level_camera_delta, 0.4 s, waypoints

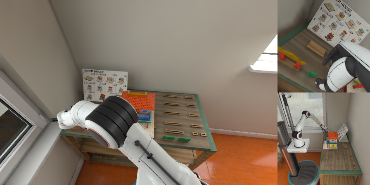R -362 757 461, -4 100 0, 10 1 99, 31, tips 21 30 176, 21 103 178, 9 62 105, -14 57 94, -30 55 84. Base. Camera 1615, 0 70 72, 100 0 0

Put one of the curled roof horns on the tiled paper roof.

R482514497501500501502t500499500i500501500m500500500r500500501l501500500 B500500500
